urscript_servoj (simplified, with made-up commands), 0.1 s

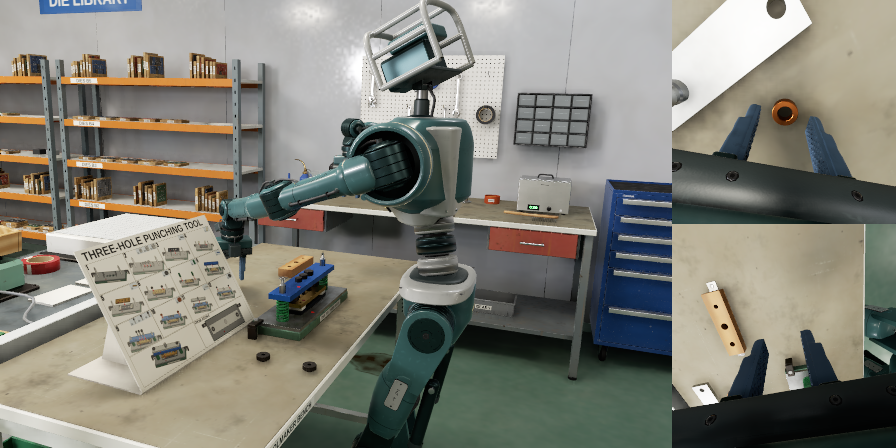R joints 99 85 -89 133 -82 97 -41, 310 -329 268, 0 0 -100, -100 2 0, 36. L joints 68 -10 -82 30 -111 72 -7, 579 -31 40, 7 -7 -100, -74 -68 0, 49. Torso joints 473. Base. Camera -254 1420 561, 32 -92 -21, -94 -34 2
right: servoj([1.7310, 1.4876, -1.5484, 2.3140, -1.4396, 1.6941, -0.7210])
right: rq_move(172)
left: servoj([1.1921, -0.1674, -1.4242, 0.5262, -1.9329, 1.2598, -0.1249])
left: rq_move(142)
set_torso([0.473])
set_base([0.000, 0.000, 0.0000])

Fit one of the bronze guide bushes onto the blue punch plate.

left: servoj([1.1668, -0.2070, -1.4231, 0.4299, -1.9281, 1.2101, -0.1779])
set_base([0.000, 0.000, 0.0002])
